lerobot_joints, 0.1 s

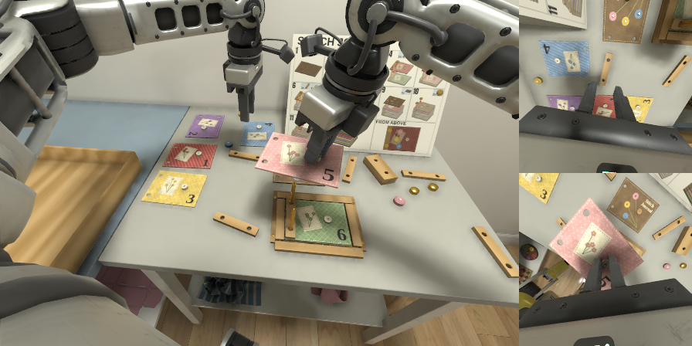R joints 90 7 -74 91 -93 96 17, 411 70 193, 7 16 -98, 91 -40 0, 14. L joints 101 41 -101 73 -81 89 -49, 541 268 147, 0 0 -100, -99 -17 0, 30. Torso joints 343. Base. Head 25 46. Camera 113 34 438, 63 30 -72, 43 -90 0
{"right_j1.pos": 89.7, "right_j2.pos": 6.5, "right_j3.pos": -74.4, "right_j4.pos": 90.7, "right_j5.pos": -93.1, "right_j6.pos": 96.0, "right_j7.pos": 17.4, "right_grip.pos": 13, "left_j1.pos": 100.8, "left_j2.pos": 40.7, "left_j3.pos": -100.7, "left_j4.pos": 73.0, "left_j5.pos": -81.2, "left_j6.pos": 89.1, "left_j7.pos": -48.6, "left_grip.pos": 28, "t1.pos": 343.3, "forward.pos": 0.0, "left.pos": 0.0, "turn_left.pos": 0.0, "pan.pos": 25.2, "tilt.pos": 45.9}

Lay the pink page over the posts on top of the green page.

{"right_j1.pos": 86.9, "right_j2.pos": 11.4, "right_j3.pos": -75.5, "right_j4.pos": 93.2, "right_j5.pos": -94.2, "right_j6.pos": 94.2, "right_j7.pos": 10.6, "right_grip.pos": 0, "left_j1.pos": 100.8, "left_j2.pos": 40.7, "left_j3.pos": -100.7, "left_j4.pos": 73.0, "left_j5.pos": -81.2, "left_j6.pos": 89.1, "left_j7.pos": -48.6, "left_grip.pos": 28, "t1.pos": 343.3, "forward.pos": 0.0, "left.pos": 0.0, "turn_left.pos": 0.0, "pan.pos": 25.2, "tilt.pos": 45.9}
